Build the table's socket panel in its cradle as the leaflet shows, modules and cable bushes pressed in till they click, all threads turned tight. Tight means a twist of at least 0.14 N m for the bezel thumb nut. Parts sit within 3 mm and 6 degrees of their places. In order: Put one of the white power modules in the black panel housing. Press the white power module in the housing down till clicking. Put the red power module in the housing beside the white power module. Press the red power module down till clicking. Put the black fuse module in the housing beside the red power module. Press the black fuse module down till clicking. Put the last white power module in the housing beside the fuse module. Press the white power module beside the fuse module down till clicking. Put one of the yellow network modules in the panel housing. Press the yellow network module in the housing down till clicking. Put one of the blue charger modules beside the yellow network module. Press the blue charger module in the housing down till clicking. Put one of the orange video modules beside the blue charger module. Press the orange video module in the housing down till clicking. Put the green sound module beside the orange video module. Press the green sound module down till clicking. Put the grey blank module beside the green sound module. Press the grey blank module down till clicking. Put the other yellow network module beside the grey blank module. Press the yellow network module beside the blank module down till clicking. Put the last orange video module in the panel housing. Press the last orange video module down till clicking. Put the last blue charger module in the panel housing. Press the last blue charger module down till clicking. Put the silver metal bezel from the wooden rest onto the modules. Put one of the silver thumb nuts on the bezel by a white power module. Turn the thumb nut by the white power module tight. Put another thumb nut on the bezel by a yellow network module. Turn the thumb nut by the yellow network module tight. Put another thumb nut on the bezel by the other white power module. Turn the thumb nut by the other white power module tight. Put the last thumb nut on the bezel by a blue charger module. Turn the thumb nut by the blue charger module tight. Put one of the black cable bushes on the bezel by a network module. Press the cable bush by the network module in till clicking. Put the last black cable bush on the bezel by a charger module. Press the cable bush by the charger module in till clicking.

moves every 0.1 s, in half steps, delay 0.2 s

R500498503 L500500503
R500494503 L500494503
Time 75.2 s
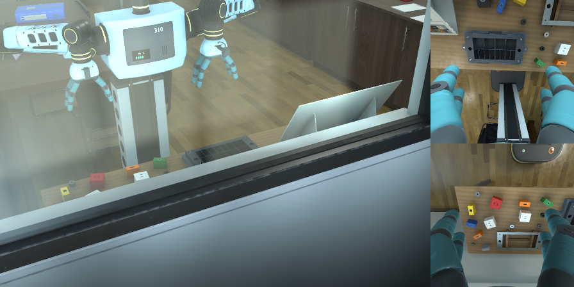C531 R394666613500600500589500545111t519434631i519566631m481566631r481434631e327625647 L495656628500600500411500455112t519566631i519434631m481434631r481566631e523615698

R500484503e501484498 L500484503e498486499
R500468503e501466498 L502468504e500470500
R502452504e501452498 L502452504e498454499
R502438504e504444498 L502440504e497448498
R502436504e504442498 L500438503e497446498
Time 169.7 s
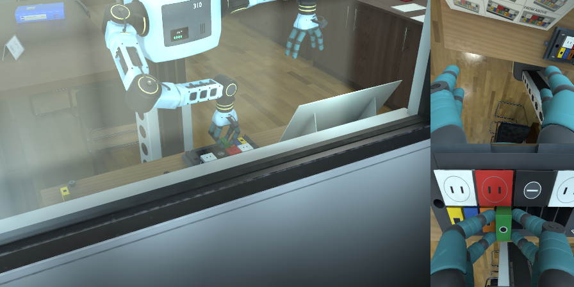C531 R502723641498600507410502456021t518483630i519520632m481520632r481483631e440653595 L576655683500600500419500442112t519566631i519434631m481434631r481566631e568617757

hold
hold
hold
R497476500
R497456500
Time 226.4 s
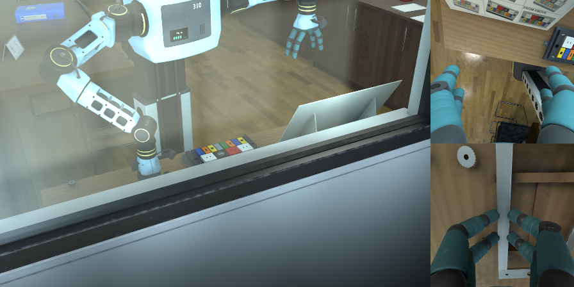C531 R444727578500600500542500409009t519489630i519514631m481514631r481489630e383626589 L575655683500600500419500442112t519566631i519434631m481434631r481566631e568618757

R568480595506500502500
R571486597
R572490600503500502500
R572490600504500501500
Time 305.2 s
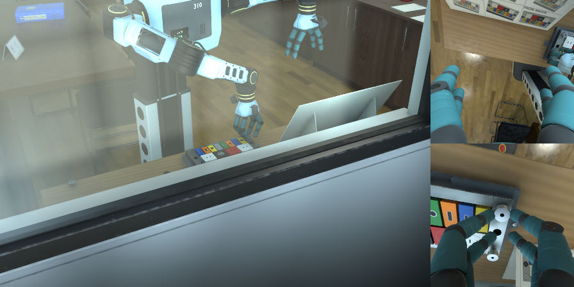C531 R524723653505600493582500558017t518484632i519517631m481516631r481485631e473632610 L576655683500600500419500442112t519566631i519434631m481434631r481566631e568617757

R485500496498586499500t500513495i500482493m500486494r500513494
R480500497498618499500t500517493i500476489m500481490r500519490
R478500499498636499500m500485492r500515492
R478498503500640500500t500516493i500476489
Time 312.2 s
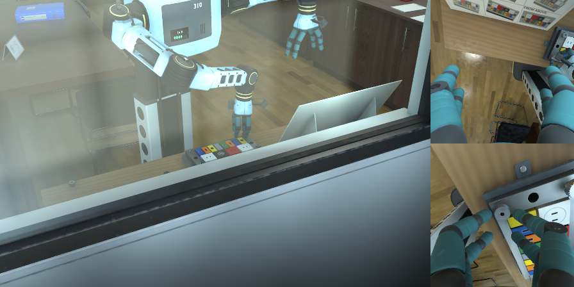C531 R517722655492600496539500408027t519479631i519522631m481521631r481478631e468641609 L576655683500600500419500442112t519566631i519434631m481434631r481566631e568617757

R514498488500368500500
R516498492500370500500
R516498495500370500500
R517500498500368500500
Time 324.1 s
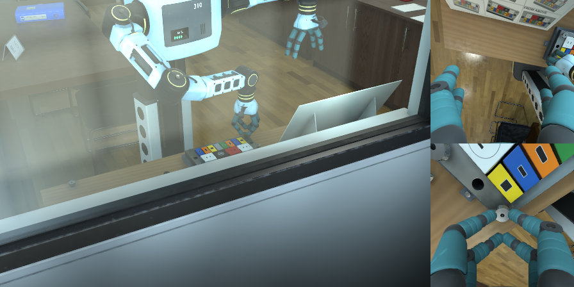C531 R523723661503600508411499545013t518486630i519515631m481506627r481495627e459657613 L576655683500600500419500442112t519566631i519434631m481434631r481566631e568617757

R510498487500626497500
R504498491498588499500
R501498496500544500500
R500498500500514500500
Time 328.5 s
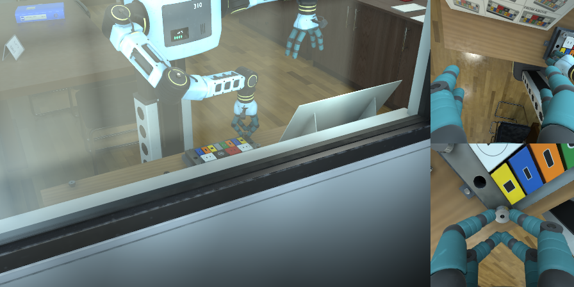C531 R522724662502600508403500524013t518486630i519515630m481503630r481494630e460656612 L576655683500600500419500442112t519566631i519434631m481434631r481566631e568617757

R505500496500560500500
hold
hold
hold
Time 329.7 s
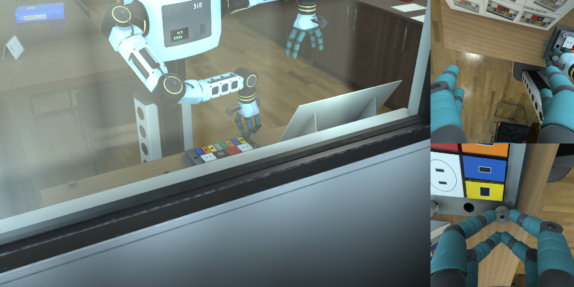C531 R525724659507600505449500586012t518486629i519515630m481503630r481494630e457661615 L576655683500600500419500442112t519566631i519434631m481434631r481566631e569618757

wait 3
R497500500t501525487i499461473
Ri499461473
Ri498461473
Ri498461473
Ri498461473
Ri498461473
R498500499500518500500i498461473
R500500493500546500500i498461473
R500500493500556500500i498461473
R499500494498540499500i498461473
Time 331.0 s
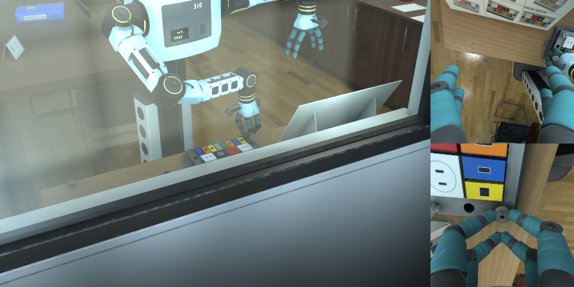C531 R525724659507600505453499588012t517486630i519515630m481503630r481494630e457662615 L576655683500600500419500442112t519566631i519434631m481434631r481566631e569618757

Ri498461473
Rt502525487i497461473
Ri497461473
Ri497461473
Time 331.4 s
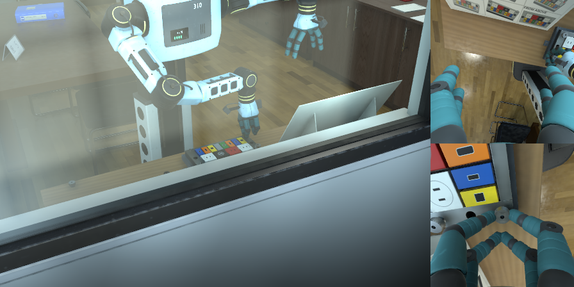C531 R525724658508600502473500596013t517486630i519515630m481503630r481494630e456663616 L576655683500600500419500442112t519566631i519434631m481434631r481566631e569618757

Rt501513494i498478489m500479487r500521488
Rt499500500i500499500m500501500r500501500
Rt500498500i500502500m500502500r500498500
Rt500496500i500504500m500504500r500496500
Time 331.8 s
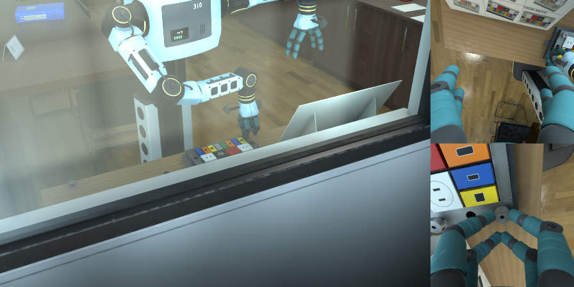C531 R525724658508600502473500596014t517485630i519516630m481504630r481493630e456663616 L576655683500600500419500442112t519566631i519434631m481434631r481566631e569618757

Rt501491500i500508500m500513500r500487500
R499500502501502498500t501490501i500509500m500516500r500487500
Rt501495501i500505500r500489500
Rt501501501i500501500m500508500r500494500
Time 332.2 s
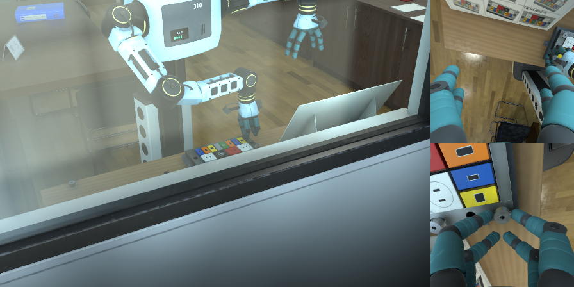C531 R525725658509600502474500597030t518477630i519523631m481515631r481483631e456663616 L576655683500600500419500442112t519566631i519434631m481434631r481566631e569618757

R497488500500500500500i500498500
R497472500t500502500
R498458499m500501500
R497454500
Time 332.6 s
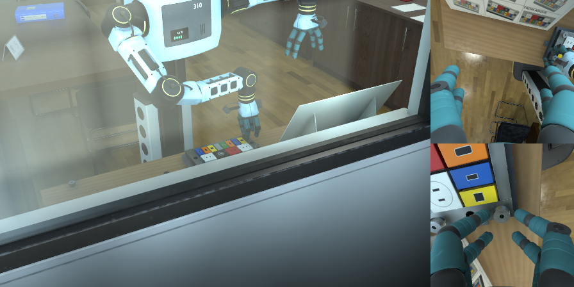C531 R525723658509600503474500597030t519477631i519523631m481522631r481478631e456663616 L576655683500600500419500442112t519566631i519434631m481434631r481566631e569618757

R497462500r500499500
R497476500
hold
hold
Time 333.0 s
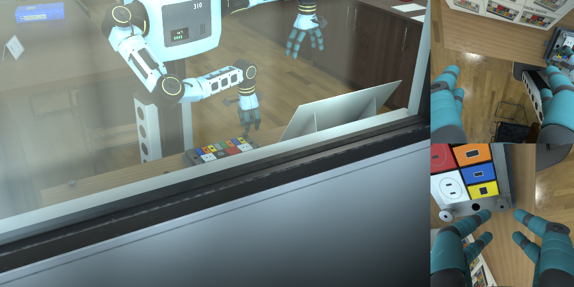C531 R525716658509600503474500597029t518477631i519523631m481523631r481477631e457661614 L576655683500600500419500442112t519566631i519434631m481434631r481566631e569618757

hold
hold
Re514474485
Re529448469
Re539426462
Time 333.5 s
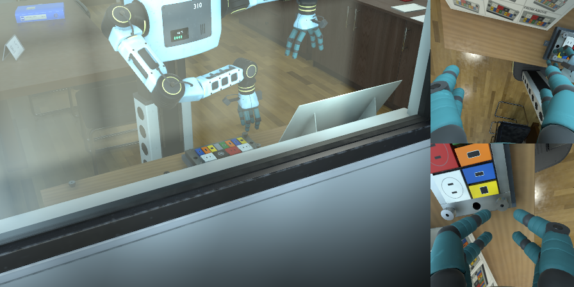C531 R525716659509600503474500597029t518477631i519523631m481523631r481477631e457660614 L576655683500600500419500442112t519566631i519434631m481434631r481566631e569617757

R498498499e544416466
Re545408474
Re545406484
Re538420494
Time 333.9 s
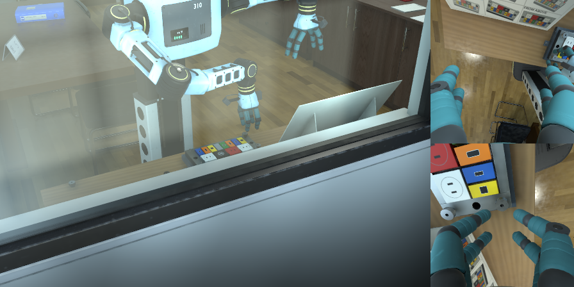C531 R525716659509600502474500597029t518477631i519523631m481523631r481477631e464646607 L576655683500600500419500442112t519566631i519434631m481434631r481566631e569617757

hold
hold
hold
hold
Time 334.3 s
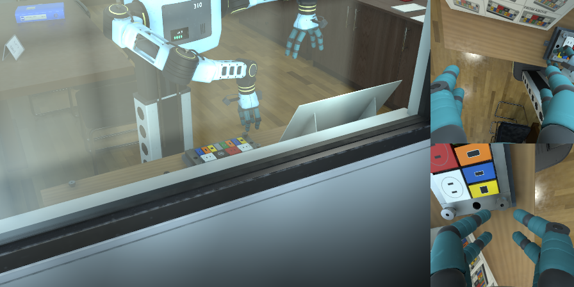C531 R525716658509600502474500597029t518477631i519523631m481523631r481477631e469636606 L576655683500600500419500442112t519566631i519434631m481434631r481566631e568617757

R477494490500498500500
R454490478500494500500e475484463
R419494461501490498500e452476438
R392504447503486500500
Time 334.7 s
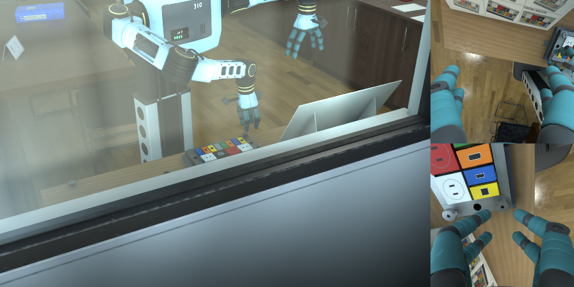C531 R522715657509600503473500596029t518477631i519523631m481523631r481477631e467635603 L576655683500600500419500442112t519566631i519434631m481434631r481566631e568617757

R369512438503482500500
R358516432503480500500
R354518431503480500500
R354520431503480500500e373472438
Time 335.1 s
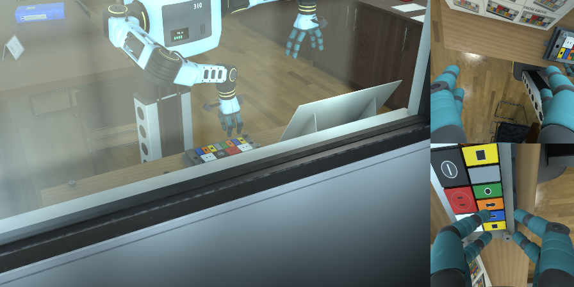C531 R502716647510599505464499593029t518477631i519523631m481523631r481477631e452632590 L576655683500600500419500442112t519566631i519434631m481434631r481566631e568618757

R354520431503480500500
R354520431503480500500e340484466
R354518431503480500500e303504488
R353520433503480500500e280514518
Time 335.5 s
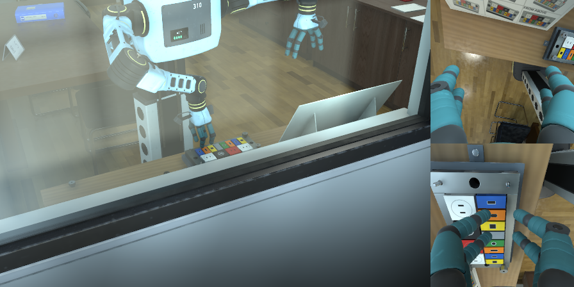C531 R477720634511599508452498588029t518477631i519523631m481523631r481477631e427627580 L576655683500600500419500442112t519566631i519434631m481434631r481566631e568618757

R353520433501480498500e274508551
R351520434501480498500e287492581
R352518437500480497500e308474603
R349516437498480499500e342456611
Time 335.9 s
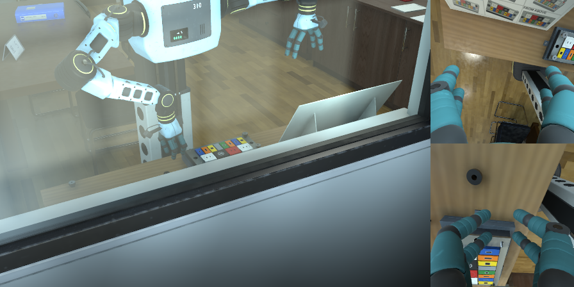C531 R451723622511599511442497581029t518477631i519523631m481523631r481477631e387629587 L575655683500600500419500442112t519566631i519434631m481434631r481566631e568618757

R347512443498480499500
R344508451501480498500
R343504458501480498500
R343502465501480498500
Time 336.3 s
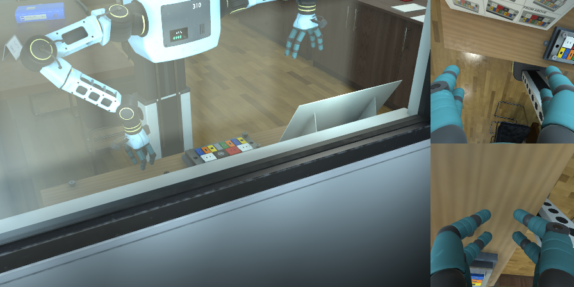C531 R425726612511598513432498574029t518477631i519523631m481523631r481477631e362619607 L575655683500600500419500442112t519566631i519434631m481434631r481566631e569617757

R343500468500480497500e458444584
R345500469501480496500e472456569
R352502473501480496500e481468554
R364506474500482497500e490480533
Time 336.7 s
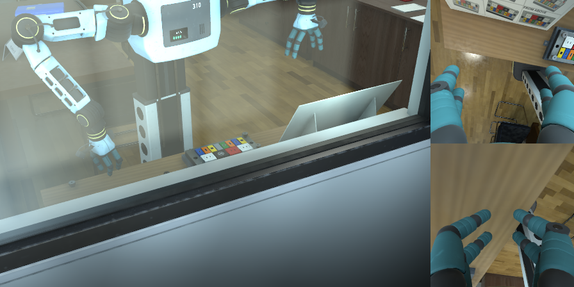C531 R397726606512598516424499565029t518477631i519523631m481523631r481477631e354609622 L575655683500600500419500442112t519566631i519434631m481434631r481566631e569617757

R395512480501486498500e495496516
R425518486500490500500
R459516494
hold
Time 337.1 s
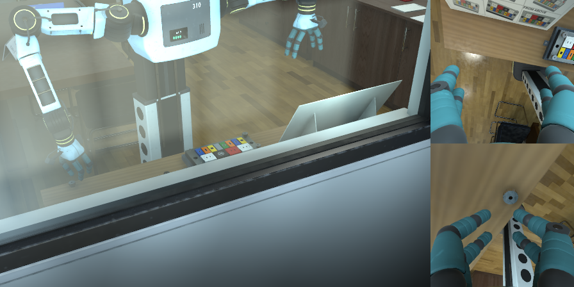C531 R376728602512598517419500558029t518477631i519523631m481523631r481477631e353608626 L575655683500600500419500442112t519566631i519434631m481434631r481566631e569618757

hold
hold
hold
hold
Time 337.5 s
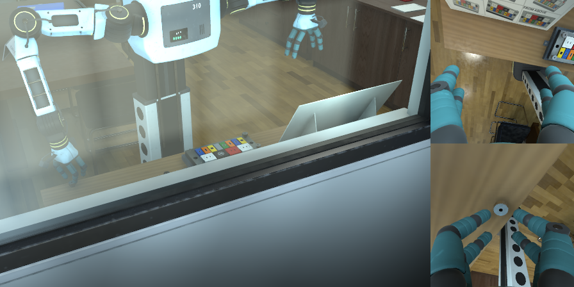C531 R374729602512598517418500557029t518477631i519523631m481523631r481477631e353608626 L575655683500600500419500442112t519566631i519434631m481434631r481566631e569618757

R502500501
R503500502
hold
hold
hold
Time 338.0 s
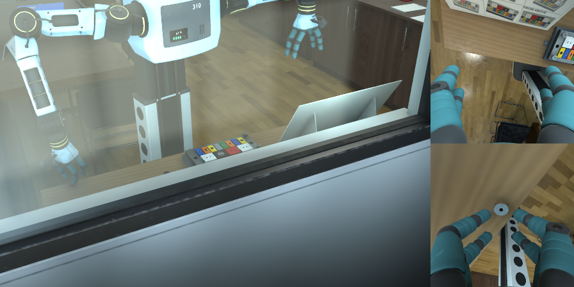C531 R374729602512598517418500557029t518477631i519523631m481523631r481477631e353608626 L575655683500600500419500442112t519566631i519434631m481434631r481566631e569618757

R502508501
R502516501
R502520501
R500518500
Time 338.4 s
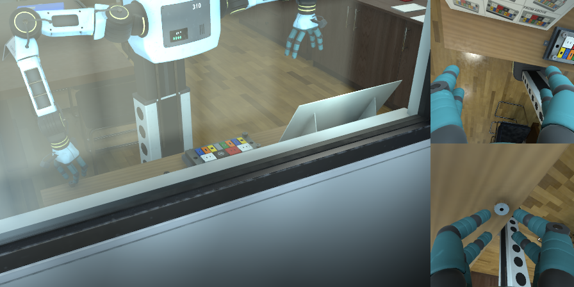C531 R375730602512598517418500557029t518477631i519523631m481523631r481477631e353609625 L575655683500600500419500442112t519566631i519434631m481434631r481566631e569618757

R500514500
R499508502
hold
hold
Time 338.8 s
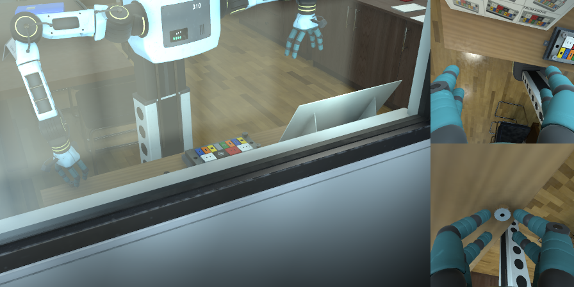C531 R375733602512598517418500557029t518477631i519523631m481523631r481477631e354610622 L575655683500600500419500442112t519566631i519434631m481434631r481566631e569618757

hold
Rt500510500i500490500m500490500r500511500
Rt500503499i500496499m500496499r500504499
Rt500503500i500497500m500497500r500503500
Ri500501500m500495500r500504500
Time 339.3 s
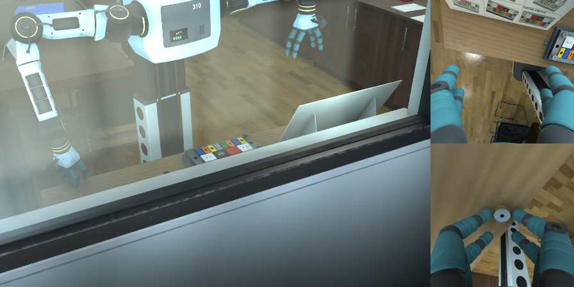C531 R375733602512598517418500557019t518483631i519518631m481518631r481482631e354610622 L575655683500600500419500442112t519566631i519434631m481434631r481566631e569618757

Rt500499501i500501501m500496501r500503501
Rm500496500r500504500
Rt500502500i500498500r500501500
Rt500507498i500491497m500492497r500508497
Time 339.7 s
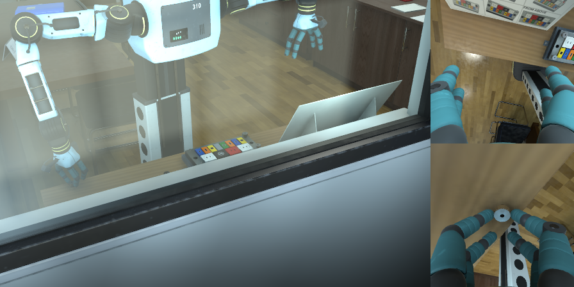C531 R375733602512598517418500557022t518481631i519519631m481514631r481485631e354610622 L575655683500600500419500442112t519566631i519434631m481434631r481566631e569618757

Rt500506500i500495500m500498500r500502500
Rt500501500i500499500
Rt500504499i500493498m500496499r500504499
Rt500508496i500486494m500489495r500511495
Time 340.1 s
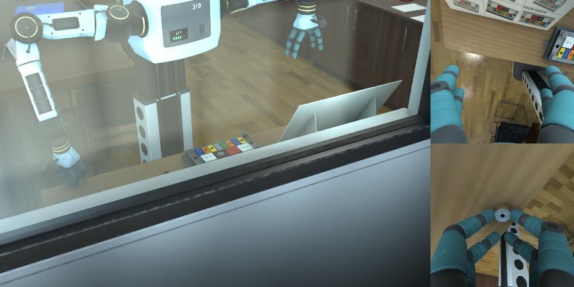C531 R375733602512598517418500557017t518484632i519518631m481511630r481488630e354610622 L575655683500600500419500442112t519566631i519434631m481434631r481566631e569618757

Rt500510495i500483493m500486493r500513494
Rm500490495
R509490502498494499500t500511496i500483494m500491496r500509496
R523476503497482498500t500510497
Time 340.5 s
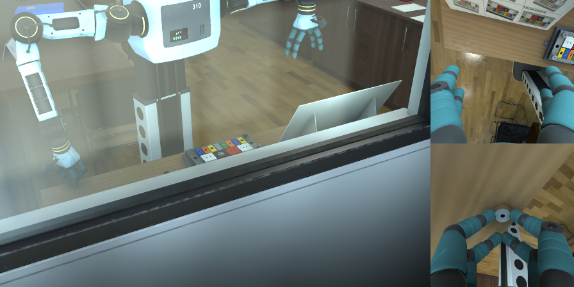C531 R375733602512598517418500557015t518485630i519516630m481505628r481494628e354610622 L575655683500600500419500442112t519566631i519434631m481434631r481566631e569618757

R549466505492460494500t500507498i500488496m500496498r500504498
R575466507486430492500t500504499i500492497m500499500r500500501
R598472507480406490500t500506499i500491497m500498500r500502500e502496494
R608480507479394489500t500507498i500489496m500496499r500504499e506510482
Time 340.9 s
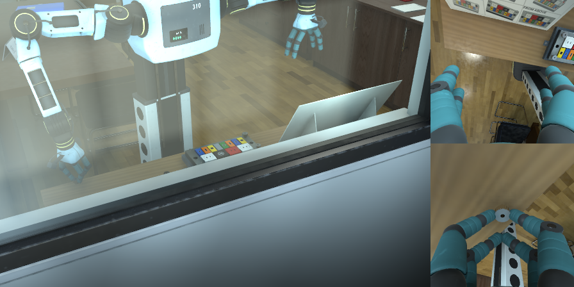C531 R382729603511598515408504538015t518485631i519516631m481506628r481493628e353608624 L575655683500600500419500442112t519566631i519434631m481434631r481566631e569618757

R611484507477390490500t500509497i500487495m500494497r500506497e510516470
R610486508479390491500t500509496i500486494m500492496r500508496e515522461
R610486508479388494500t500510496i500484494m500491496r500509496e522530451
R610488508481390495500t500510496i500483493m500491495r500509495e527538445
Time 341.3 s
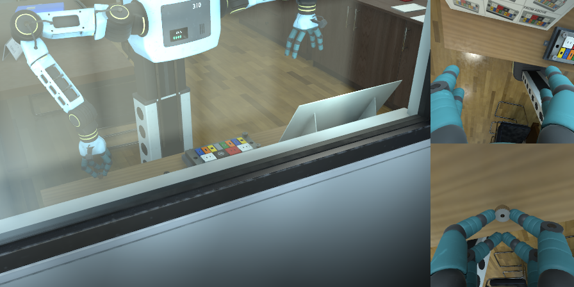C531 R401725604508599508405510472015t518485631i519516631m481506629r481493629e355610619 L575655683500600500419500442112t519566631i519434631m481434631r481566631e569617757

R610488508481390498500
R610488508482390501500
R610486508482390501500r500509496
R610486508482390504500
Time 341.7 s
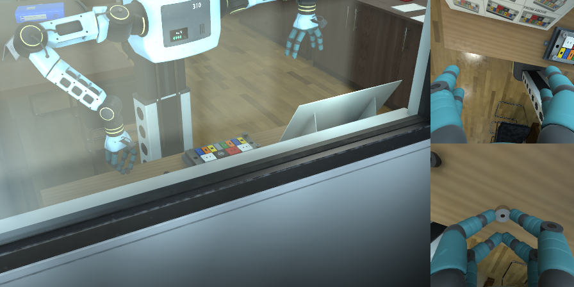C531 R423723605505600500452503412014t518485631i519516631m481505628r481494628e361618608 L575655683500600500419500442112t519566631i519434631m481434631r481566631e569618757

R608486507484390505500
R610486508484390508500e592554429
R610488508484390511500e606548430
R610488508485390513500e618542434
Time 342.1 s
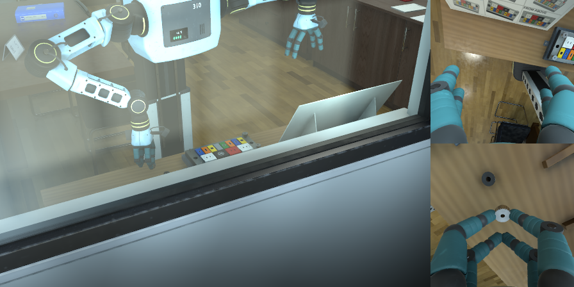C531 R440721605504600494510494401014t518485631i519516631m481505628r481494628e374628596 L575655683500600500419500442112t519566631i519434631m481434631r481566631e569617757

R608488507486390515500e627530443
R607486509488390516500
R607486509487390517500
R608490510487390520500
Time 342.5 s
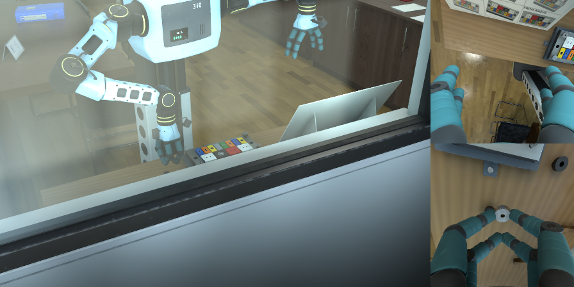C531 R460719606501599487571490431014t518485631i519516631m481505628r481494628e396634585 L576655683500600500419500442112t519566631i519434631m481434631r481566631e568617757

R598494510488402519500
R580502508493424515500
R552506505496452509500
hold
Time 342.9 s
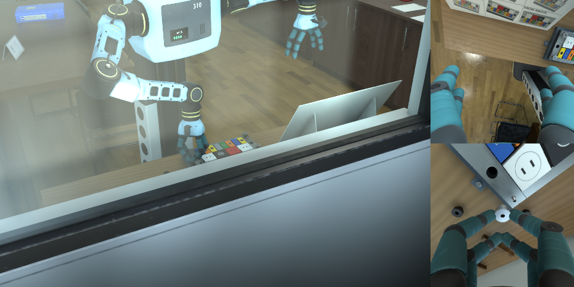C531 R478718607499598480599498484014t518485631i519516631m481505628r481494628e418635581 L576655683500600500419500442112t519566631i519434631m481434631r481566631e568617757

hold
R497500500t501507498i499488495m500496498r500504498
Rt501504499i499492497m500499500r500501500
R497500500500500500500i499492497m500499500
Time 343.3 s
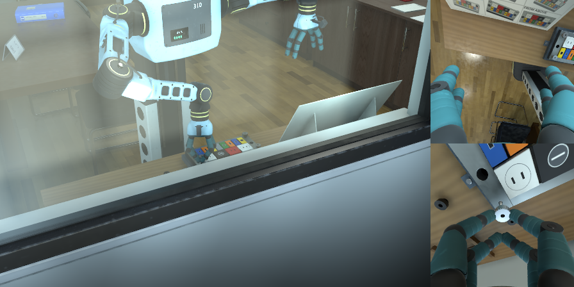C531 R481719607499598479600499494015t518485631i519516631m481506628r481494628e422635581 L575655683500600500419500442112t519566631i519434631m481434631r481566631e568617757

R497502500m500499500r500501500
R496504499504500498500
R494506501
R494508501
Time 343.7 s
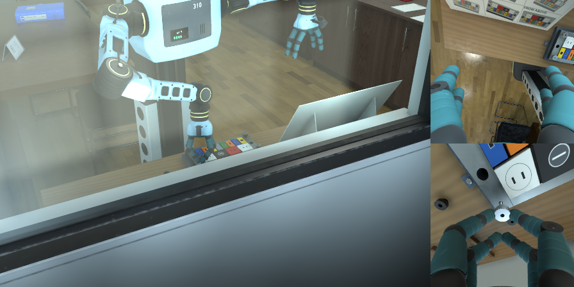C531 R481720607499598479600499495015t519484631i519516631m481507629r481493629e422635581 L576655683500600500419500442112t519566631i519434631m481434631r481566631e568617757

R496508499
R497508500
R497508500
R499504502
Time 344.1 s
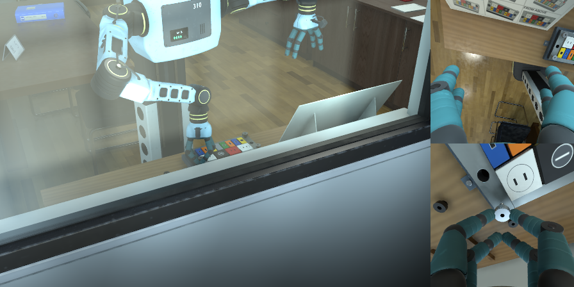C531 R481721607500598481600499494015t519484631i519516631m481507629r481493629e421635582 L576655683500600500419500442112t519566631i519434631m481434631r481566631e568617757

hold
hold
hold
hold
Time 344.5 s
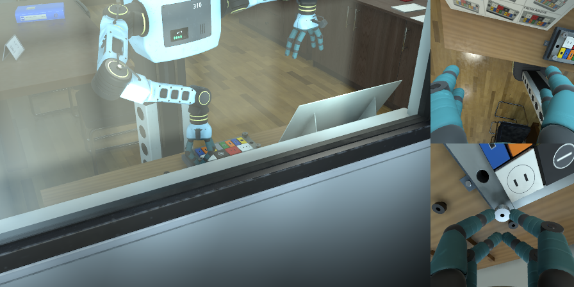C531 R481722607500598481600499494016t519484631i519516631m481507629r481493629e421636582 L576655683500600500419500442112t519566631i519434631m481434631r481566631e568617757

hold
R496498499
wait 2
R497500500
hold
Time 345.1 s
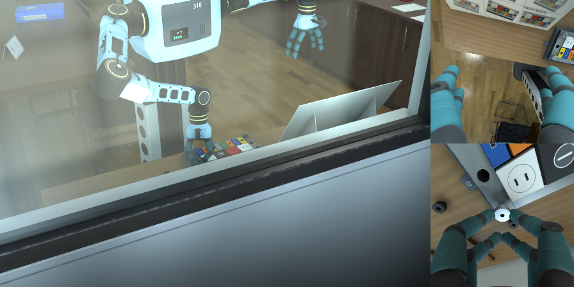C531 R481722607500598481600499494016t519484631i519516631m481507629r481493629e421635582 L576655683500600500419500442112t519566631i519434631m481434631r481566631e568617757

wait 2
R499502502
R499504502
R497506500
R497506500500506500500
R490504503500544500500
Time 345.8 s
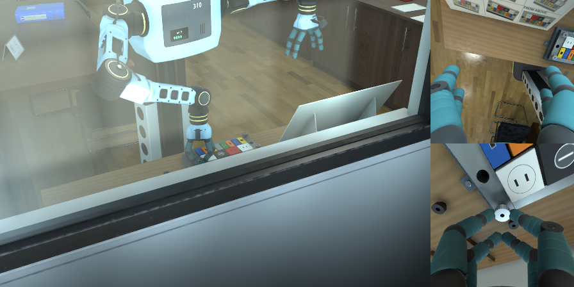C531 R481722607500598481600499494016t519484631i519516631m481507629r481493629e421636582 L576655683500600500419500442112t519566631i519434631m481434631r481566631e568617757

R485502506501590498500t499506498i501491497m500497499r500502499
R481502508500620500500i501491497
R481502511500632500500t500507498i501490497m500496498r500504498
R485500513500634500500i501488496m500495498r500506498
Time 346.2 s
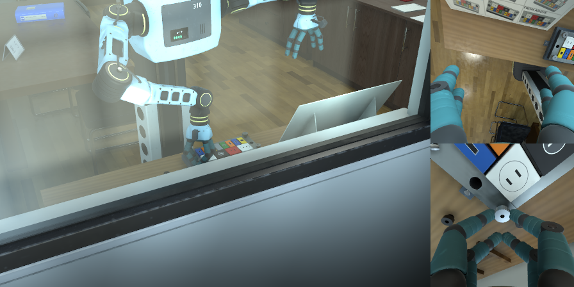C531 R479723608492598483588499453015t518485631i519516631m481506629r481493629e421639583 L576655683500600500419500442112t519566631i519434631m481434631r481566631e568617757

R488500516500634500500t500508497i501486495m500493497r500507497
R491500518500634500500t500509496i501485494m500492496r500508496
R495502519499634502500t500510496i501483493m500490495r500509495
R498502519499634502500i501483493
